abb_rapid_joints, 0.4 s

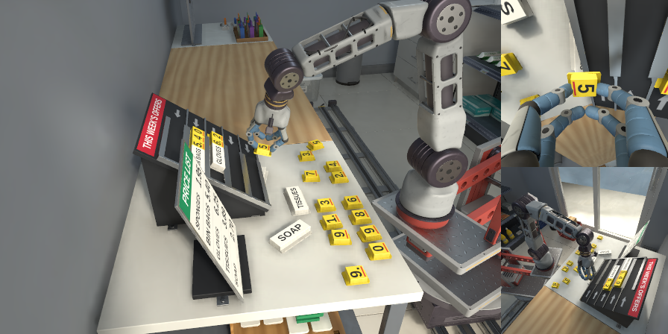R joints 19 8 102 -22 63 26, 762 -240 103, 1 -36 -93, 81 -54 22, 31, tips 19 -23 146, 18 24 146, -18 8 142, -18 -7 141. Torso joints 158. Base. Camera 1222 576 629, -38 -75 -55, -88 47 -4
MoveAbsJ [18.5,8.3,102.4,-22.4,63.3,26.2], vmax, fine, tool0;
g_MoveTo 30.7;
Set_thumb [18.9,-23.0,146.0];
Set_index [18.4,23.7,146.2];
Set_middle [-18.4,8.2,141.6];
Set_ring [-18.4,-7.3,141.3];
Set_torso [158.0];
Set_base [0.0,0.0,0.0];

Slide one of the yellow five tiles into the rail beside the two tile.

MoveAbsJ [23.8,8.2,100.5,-27.0,46.0,21.5], vmax, fine, tool0;
g_MoveTo 16.3;
Set_thumb [18.8,-11.1,142.0];
Set_index [18.4,6.0,140.3];
Set_middle [-18.4,7.4,141.3];
Set_ring [-18.4,-6.8,141.0];
Set_base [-0.1,-0.1,0.0];
